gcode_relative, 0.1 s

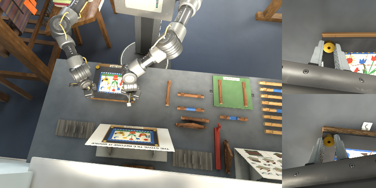R 621 -231 56, 0 -1 -100, -91 -42 0, 24. L 597 22 56, 0 0 -100, -13 -99 0, 24. Base. Camera 976 147 1179, -35 -6 -94, -20 98 1

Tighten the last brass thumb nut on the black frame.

T1 G91 G1 X0.0 Y0.0 Z0.0 A0.2 B0.0 C-12.7 S16.0
T2 G91 G1 X0.0 Y0.0 Z0.0 A0.0 B0.0 C-12.6 S15.9
